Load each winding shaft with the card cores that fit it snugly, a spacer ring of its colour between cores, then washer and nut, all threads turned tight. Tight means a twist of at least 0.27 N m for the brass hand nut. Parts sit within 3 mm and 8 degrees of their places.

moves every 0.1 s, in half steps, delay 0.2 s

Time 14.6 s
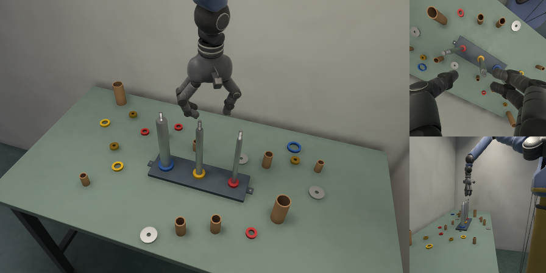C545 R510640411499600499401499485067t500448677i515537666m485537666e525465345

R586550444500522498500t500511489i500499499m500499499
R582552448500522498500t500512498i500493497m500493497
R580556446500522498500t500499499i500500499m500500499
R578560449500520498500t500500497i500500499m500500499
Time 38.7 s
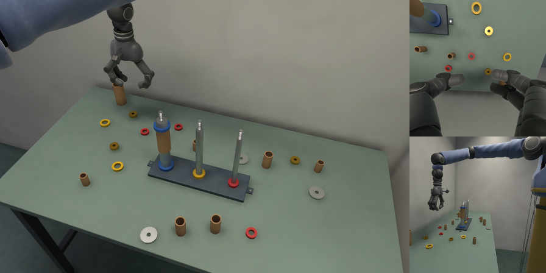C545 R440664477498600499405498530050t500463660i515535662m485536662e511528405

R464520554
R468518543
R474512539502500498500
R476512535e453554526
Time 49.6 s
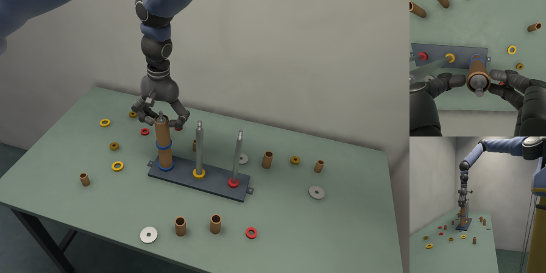C545 R473662425497600500405497530042t500467657i515531659m485531659e530498369

R540442442t500499501
R553482424
R556516417
R556542417498500498500e510492464
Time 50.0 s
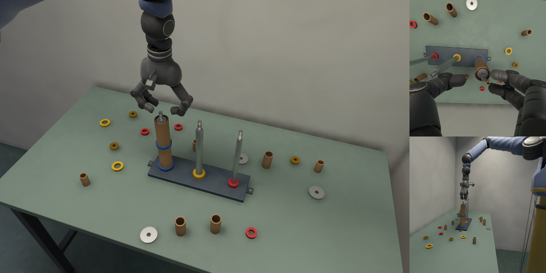C545 R477646419497600500405497530044t500466658i515533660m485532660e532487356

R555552424
R551560428
R549562428
R547564428500500498500
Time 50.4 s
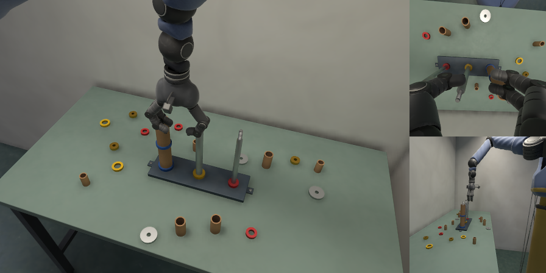C545 R488653403497600500405498530045t500466659i515533660m485533660e534483347

R547564430e512528497
R547566432e514534499
R547566432500500498500e514536503
R545566432e512536509
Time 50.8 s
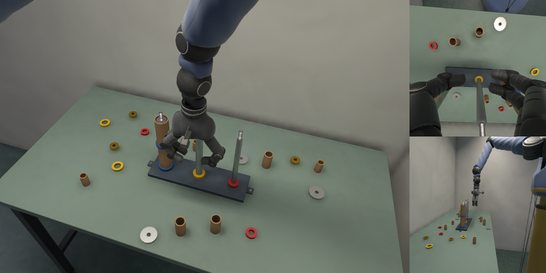C545 R499667388498600499405498530045t500466659i515533660m485533660e536485344

R545568432e511542514
R541572438e513550515
R538572444500500498500
R526562461
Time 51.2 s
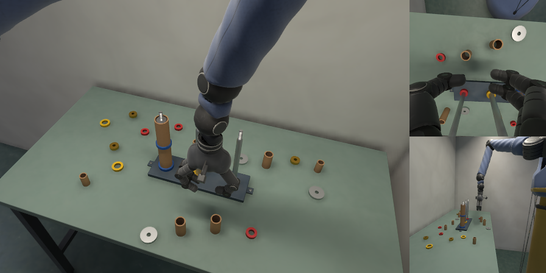C545 R509681374499600499405499530045t500466659i515533660m485533660e539492345

R513548477
R502524492
R498506498
hold
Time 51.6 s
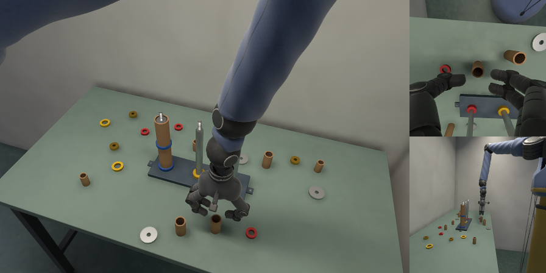C545 R515695366499600499405499530045t500466659i515533660m485533660e540502349

hold
hold
hold
R498500502
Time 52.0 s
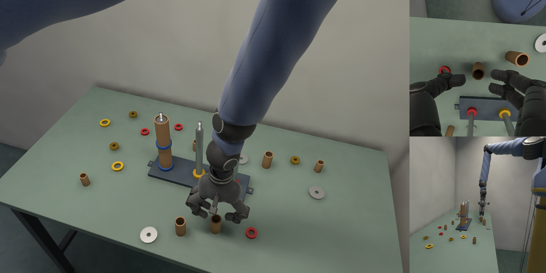C545 R515696365499600499405500530045t500466659i515533660m485533660e540502350

R498500504
hold
hold
hold
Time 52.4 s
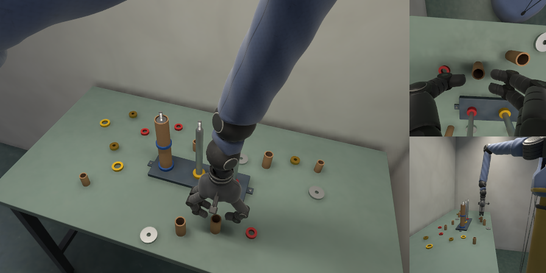C545 R515696366499600499405500530045t500466659i515533660m485533660e540503350

R498516498t500502500m500499500
R498536498t500504499i500497499m500497499
R496542500t500504500i500496500m500496500e499544534
R498534500t500503499i500497499m500497499e499540526
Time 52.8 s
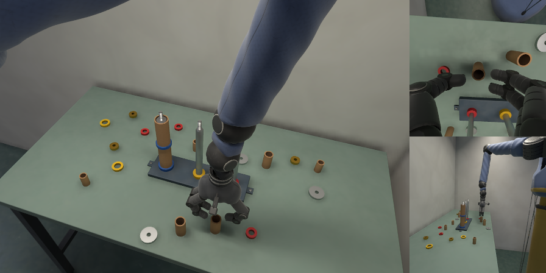C545 R515699366499600499405500530044t500466659i515533660m485532660e540504351

R498528500t500506498i500495498m500495498e499536522
R496524498t500501500i500499500m500499500
R496514498t500503499i500496499m500496499
Rt500499501i500500501m500500501
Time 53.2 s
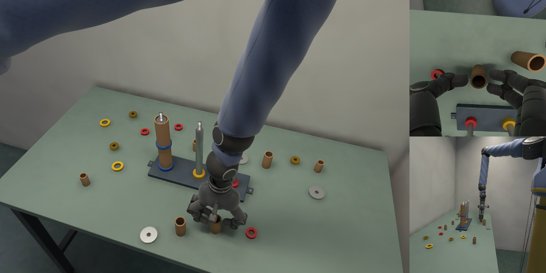C545 R515706366499600499405500530034t500472657i515528659m485528659e540511356

Rt500498501m500501501
hold
Ri500501501
hold
Rt500505500i500495500m500495500
R498500500i500495500
Rt500505500i500495500m500495500
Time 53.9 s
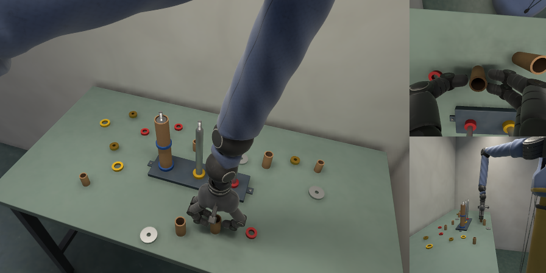C545 R515708366499600499405500530035t500470658i515528660m485528660e540513358

Rt500503500i500495500m500495500
Ri500495500m500495500
Rt500497500i500499500m500495500
Rt500500499i500499499m500499499
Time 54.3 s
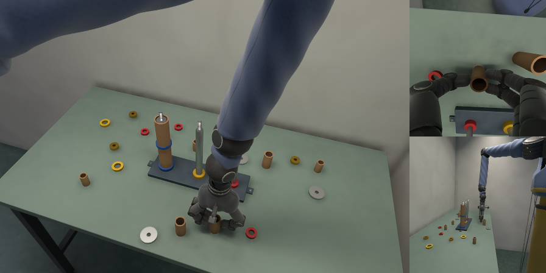C545 R515708366499600499405500530025t500475658i515523660m485523660e540514358

Rt500504498i500497498m500498498
Rt500507497i500496498m500498498
Rt500504498i500497499m500498499
R498486498t500505499i500495499m500496499
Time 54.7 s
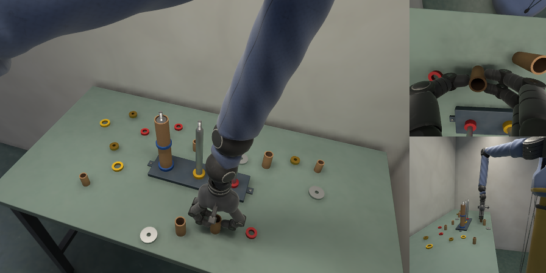C545 R515708366499600499405500530024t500474658i515521660m485521660e540514358

R498462498
R498432504i500495498
R495406512t500505498m500495498e502430444
R493394524t500506498i500494497m500494498e497422442
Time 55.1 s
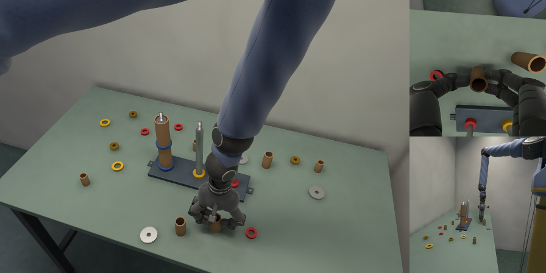C545 R515705366500600499405500530022t500476658i515521660m485521660e540511356

R490394538t500506497i500493497m500494497e490424454
R484398553500500502500t500507497e486430465
R483402561e485438471
R481404565500500502500t500506498
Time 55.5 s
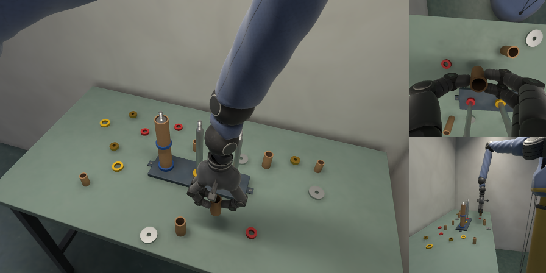C545 R514685371500600500405500530022t500476658i515521660m485521660e539494344

R479406567
R479406565500500504500
R479406565
R479406569502500502500e483464487
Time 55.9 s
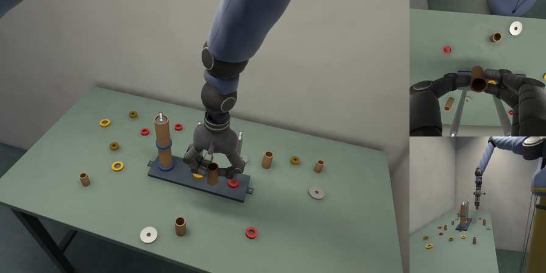C545 R511665383499600500405499530022t500476658i515520660m485521660e535480339

R479408571502500502500e485470489
R477416575
R478426583500500504500
R476448581
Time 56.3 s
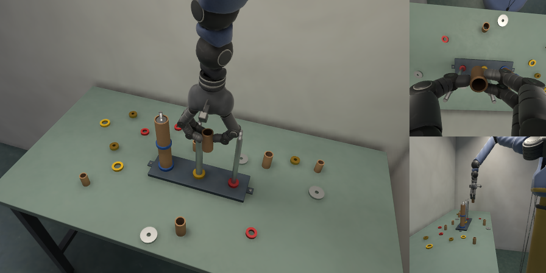C545 R507647397497600500405497530022t500476658i515520660m485521660e531471335

R479476569
R484494545502500502500
R491500520
R496498502
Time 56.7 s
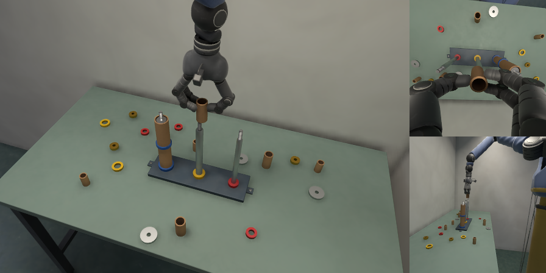C545 R503636413495600500405496530022t500476658i515520660m485521660e529468339

hold
hold
hold
R498518500498500500500
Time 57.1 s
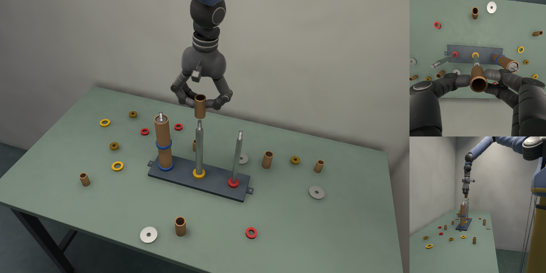C545 R502636416495600501405495530022t500476658i515520660m485521660e529469340

R498536498
R496548498498500500500
R498544500
R498536498
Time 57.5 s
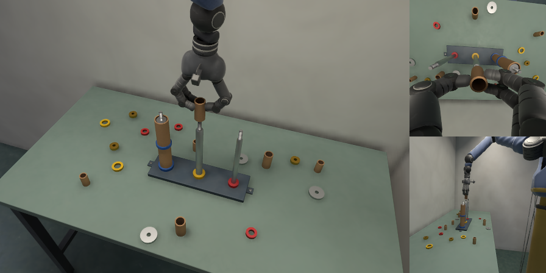C545 R502640415494600500405495530022t500476658i515520660m485521660e529472343

R498526498
R498522498
R498524498
R498534498
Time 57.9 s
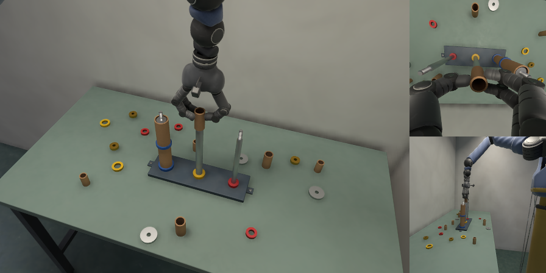C545 R502648416494600500405495530022t500476658i515520660m485521660e531477348

R498544500
R498552500e509546534
R498556500
R498556498
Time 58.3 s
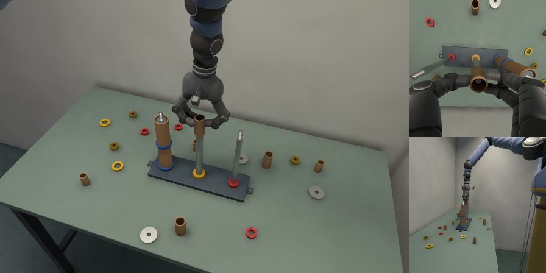C545 R502655415494600500405495530022t500477658i515520660m485521660e531481352

R498556498
R498552498
R498544498
R498526498
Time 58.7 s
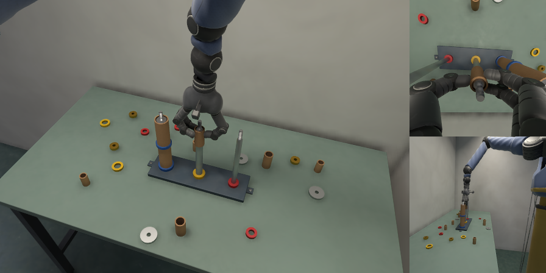C545 R502667415494600500405495530022t500477658i515520660m485521660e532489358

hold
hold
hold
Rt500503499i500496498m500497498
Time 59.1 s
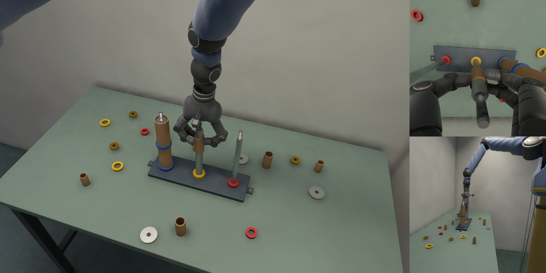C545 R502673415494600500405495530022t500477658i515520660m485521660e532493362

Rt500500499i500499500m500499500
R498496498t500498500i500502500m500502500
Rt500497500i500503500m500503500
Rt500497500i500504500m500504500
R500492500t500492502i500510500m500509500
R500472500t500492501
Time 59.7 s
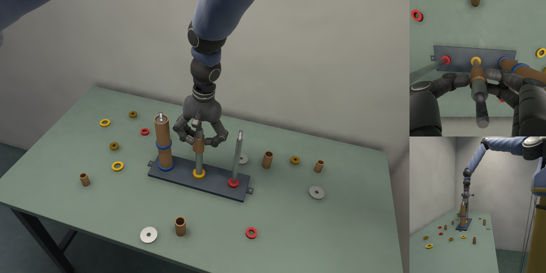C545 R502673415495600500405495530026t500474658i515522660m485523660e532493362

R500448498t500495501
R498420496m500503500e500460460
R494400498e498450450
R478396501e494452456
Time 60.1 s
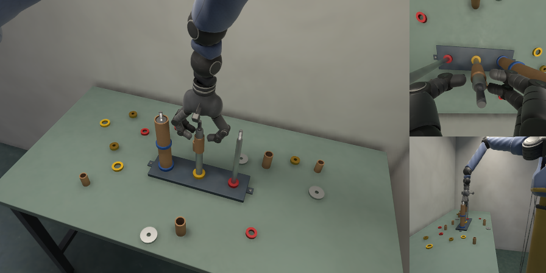C545 R502666415495600500405495530042t500466659i515531661m485531660e532489359

R456408504
R424438509
R401464514498500498500
R387484517
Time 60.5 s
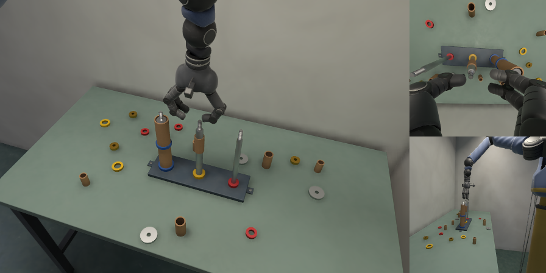C545 R496646416495600500405495530043t500467659i515532661m485532660e531478349

R385492517
R385500515500500500500
R386510513e493562574
R392530511500500498500e492578584
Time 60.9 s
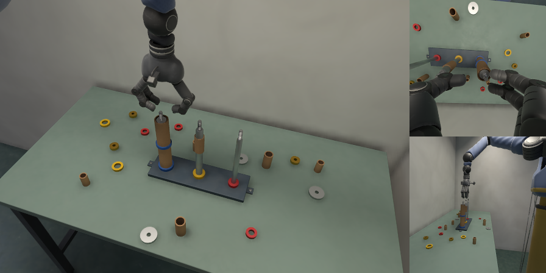C545 R474643420496600500405496530043t500467659i515532661m485532660e529480357

R402550510
R416572510
R430584509
R444594504
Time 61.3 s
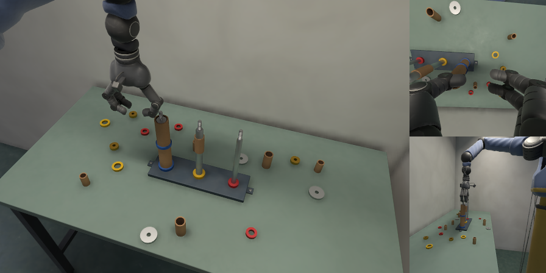C545 R453651422497600499405498531043t500467659i515532661m485532660e527495373

R454598502
R458600502502500500500
R458600502
R458602502502500498500
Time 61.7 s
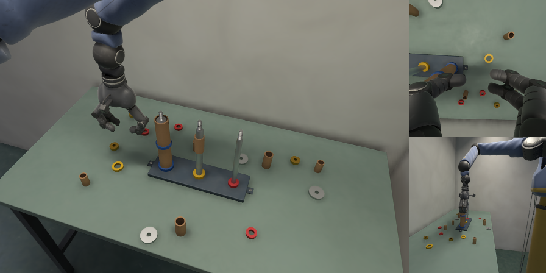C545 R441672424497600499405498531043t500467659i515532661m485532660e522514390

R460602502
R462602502
R468598501
R478580501
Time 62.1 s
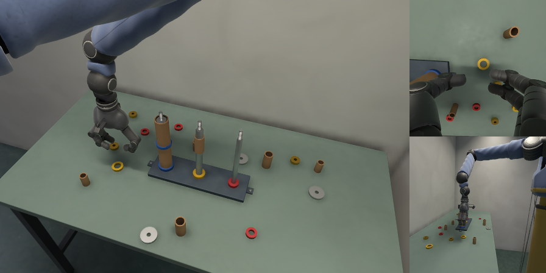C545 R433694425498600499405499531043t500467659i515532661m485532660e515534401

R488556499
R494526498
hold
hold
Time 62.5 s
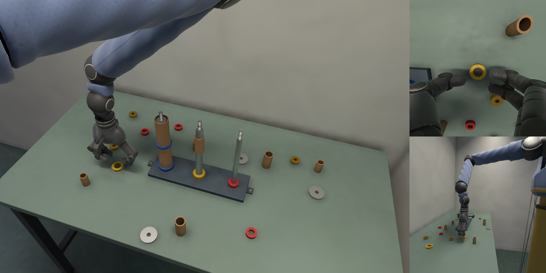C545 R429709425498600499405499531043t500467659i515532661m485532660e510549407

hold
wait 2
R500498496
R500496494
hold
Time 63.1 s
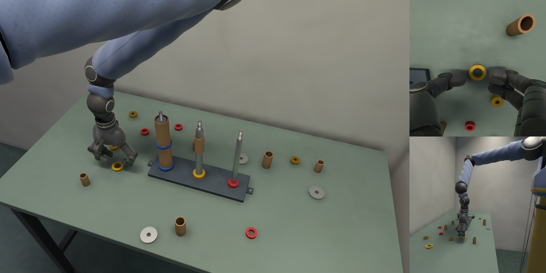C545 R429710425498600500405499531043t500467659i515532661m485532660e510550407

hold
hold
R502512498
R502524496
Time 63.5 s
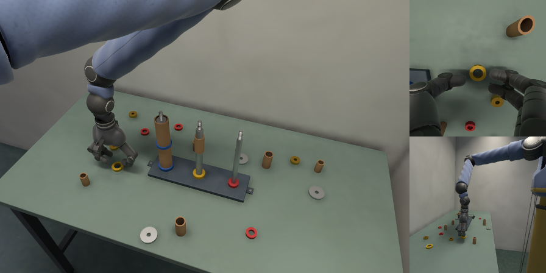C545 R429709425498600500405499531043t500467659i515532661m485532660e510549407

R500528496
R500522498
R500520498
R500516496
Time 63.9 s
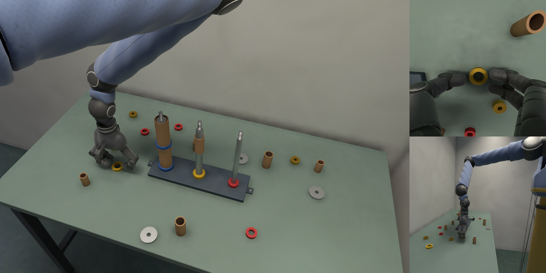C545 R429715425498600499405499530043t500467659i515532661m485532660e509552407

R498510496
hold
R500498498
hold
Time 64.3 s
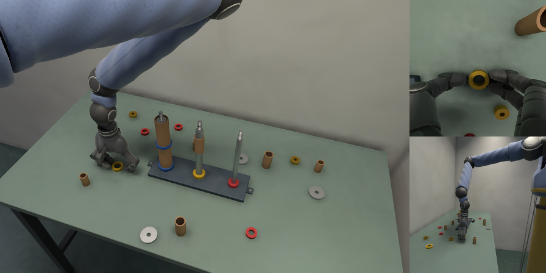C545 R429718425498600500405499531043t500467659i515532660m485532660e508555408

Rt500506500i500495500m500496500
Rt500507500m500495500
R500500498i500495500m500495500
Ri500495500m500495500
Rt500498499i500499499m500499499
Rt500500499i500498499m500498499
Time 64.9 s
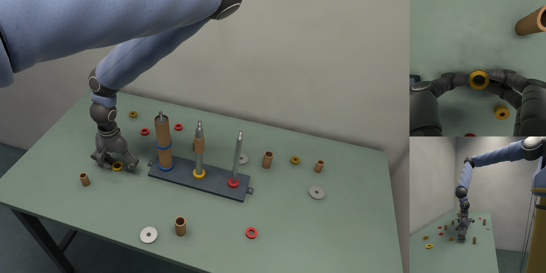C545 R429718425498600500405499531033t500472659i515527660m485528660e508555408

Rt500502498i500497498m500498498
Ri500498499m500498499
Rt500504499i500497499m500497499
hold
R500494498
R500474498
R500450498
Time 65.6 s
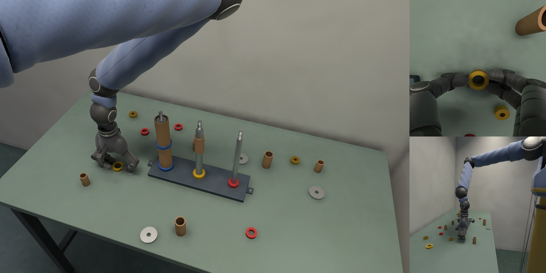C545 R429718425498600500405499531032t500472658i515526659m485527659e508555408

R500420498
R502398498
R510388496
R520388495
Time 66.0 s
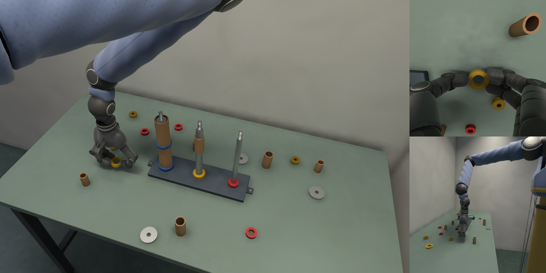C545 R429709425498600500405498531032t500472658i515526659m485527659e510549407

R532390493e536414458
R538392492
R546396490
R552400490
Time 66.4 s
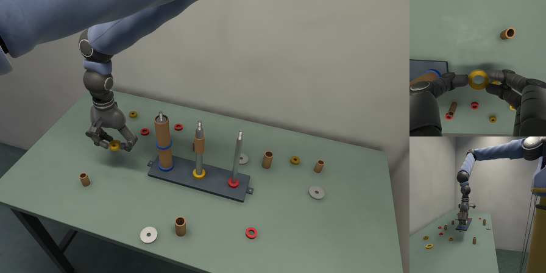C545 R433687424498600500405498531032t500472658i515526659m485527659e516532400

R554400492
R556400492
R558402489
R564406489
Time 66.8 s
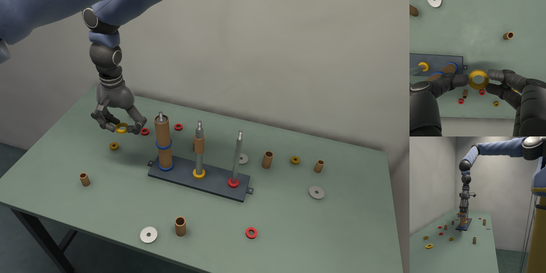C545 R443666423498600500405498531032t500472658i515526659m485527659e523512388

R574418489e520418415
R585434486
R597456486
R605476483
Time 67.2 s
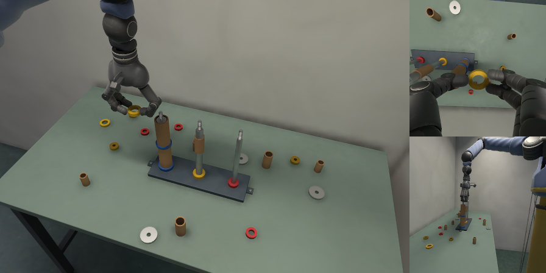C545 R456647421498600500405498530032t500472658i515526659m485527659e527492371

R609498483
R609514485500500498500
R607522485
R599524486e509498476
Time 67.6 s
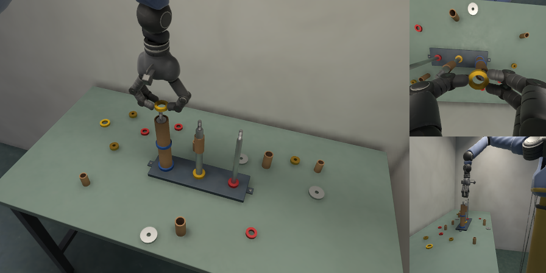C545 R478642418498600500405498531032t500472658i515526659m485527659e529480356

R581518486
R558512487
R528504493
R508500498
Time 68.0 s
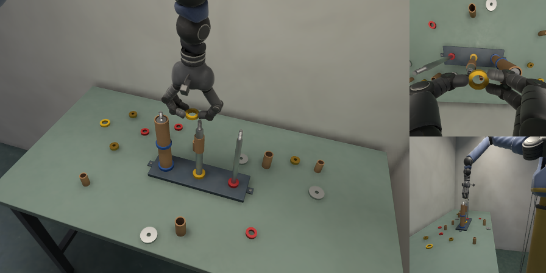C545 R498647416498600500405498530032t500472658i515526659m485527659e531478349

hold
hold
hold
hold
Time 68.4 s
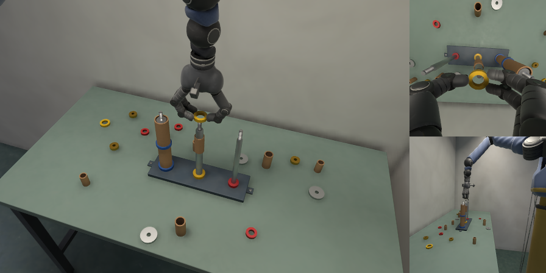C545 R502648415499600500405499530032t500472658i515526659m485527659e531477348

hold
R496498498
hold
hold
hold
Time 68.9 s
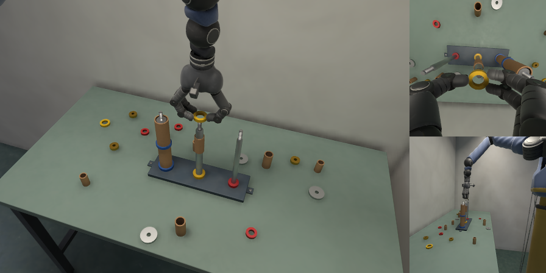C545 R502648415499600500405499530032t500472658i515526659m485527659e531477348

R496516500500500498500
R494534502498500496500
R496542502
R500538500
R498530496
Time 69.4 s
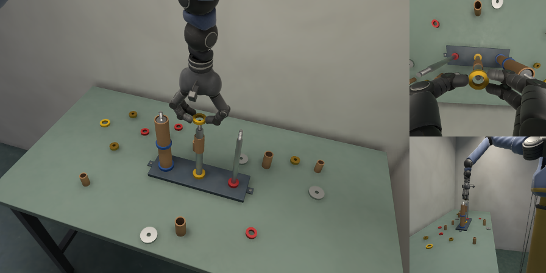C545 R502652415500600499405500530032t500472658i515526659m485527659e531480352

R496522496
R498520496
R500526498
R500532500
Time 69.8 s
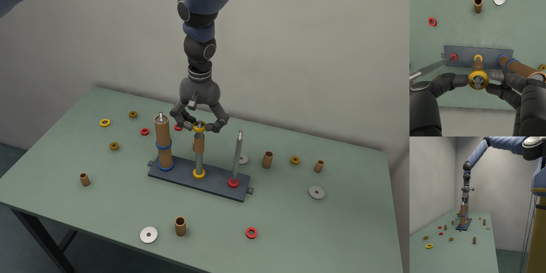C545 R502659416500600499405501530032t500472658i515526659m485527659e531484356

R498536500
R498524498
hold
hold
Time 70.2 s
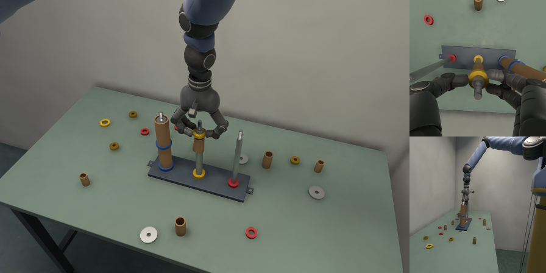C545 R502666415500600499405501530032t500472658i515526659m485526659e531488360

hold
Rt500503499i500498500m500498500
R498496500t500501500i500499500m500499500
Rt500499500i500501500m500501500
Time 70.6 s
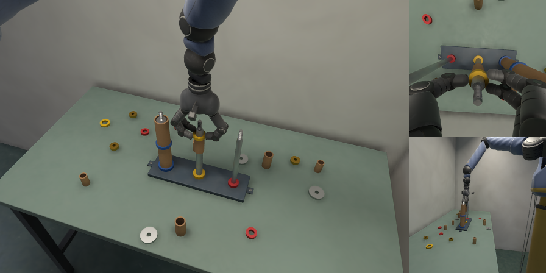C545 R502667415500600499405501530032t500472658i515526659m485526659e531489361

Rt500498500i500502500m500502500
R498496498t500497500i500504500m500504500
R498492498
R498472498m500502500e503496488
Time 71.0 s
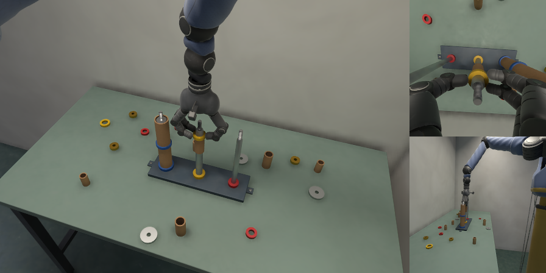C545 R502667415500600499405501530035t500470658i515527660m485527660e531489361

R498448498
R500418496i500501500
R498406490m500501500
R490434462
